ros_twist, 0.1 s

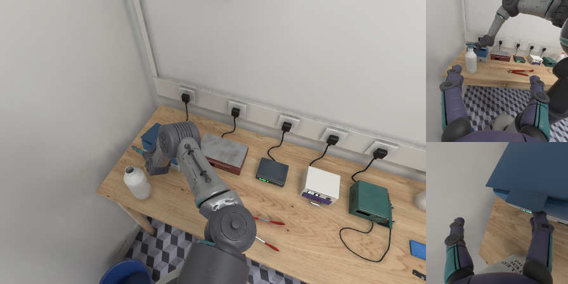R 427 -421 145, 69 -47 -54, -72 -37 -59, 83, tips 0 -50 96, 8 49 97, -8 49 97. L 281 82 310, -7 -99 -14, -100 5 8, 83, tips 0 50 96, 8 -49 97, -8 -49 97. Camera 7 -68 877, 21 -54 -81, -93 -37 0

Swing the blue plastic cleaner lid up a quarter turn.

right_twist: {linear: {x: 0.006, y: -0.020, z: 0.093}, angular: {x: -0.06, y: 0.15, z: 0.09}}
right_gripper: {position: 0.083}
right_thumb: {thumb_x: 0.000, thumb_y: 0.000, thumb_z: 0.000}
right_index: {index_x: 0.000, index_y: 0.000, index_z: 0.000}
right_middle: {middle_x: 0.000, middle_y: 0.000, middle_z: 0.000}
left_twist: {linear: {x: 0.000, y: 0.000, z: 0.000}, angular: {x: 0.00, y: 0.00, z: 0.00}}
left_gripper: {position: 0.083}
left_thumb: {thumb_x: 0.000, thumb_y: 0.000, thumb_z: 0.000}
left_index: {index_x: 0.000, index_y: 0.000, index_z: 0.000}
left_middle: {middle_x: 0.000, middle_y: 0.000, middle_z: 0.000}
